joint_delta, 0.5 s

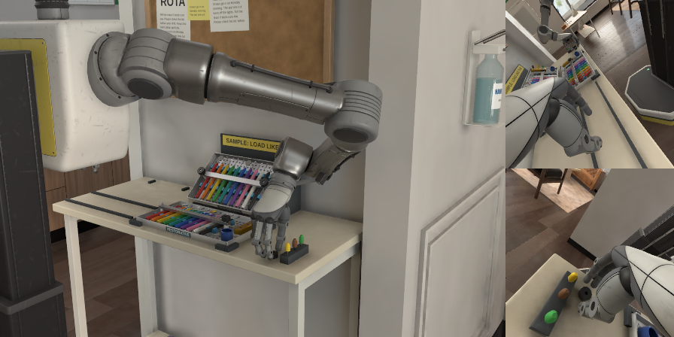R joints 53 62 -83 97 -80 86 41, 386 -295 22, 0 0 -100, -100 -1 0, 34, tips 14 26 134, 26 76 135, 7 76 135, -11 43 71. L joints 48 97 -89 105 -37 46 72, 408 409 117, 0 0 -100, -2 100 0, 26, tips 14 -21 134, 16 -80 136, 7 -47 81, -11 -43 71. Torso joints 823. Camera -645 -1021 545, 77 59 -25, 60 -80 -1

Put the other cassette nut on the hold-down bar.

R497498499495496497496493t501504500i500496500m500496500r500500500 L500500500500500500500499t500500500i499500500m500500500r500500500
